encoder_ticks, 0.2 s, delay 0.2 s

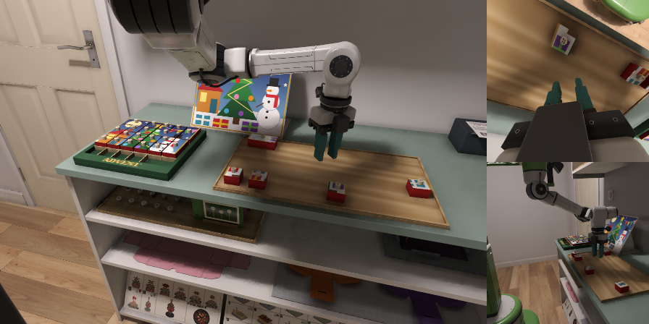R joints -18 62 92 112 -63 -99 53, 605 -259 88, -1 1 -100, -57 82 1, 30. Torso joints 455. Base. Camera -86 -238 467, 82 23 -52, 27 -96 0
1842,2749,3094,3324,1329,920,2647,30,455,0,0,2048

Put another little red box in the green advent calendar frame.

2050,2778,3034,3142,1313,959,2748,30,454,0,0,2048
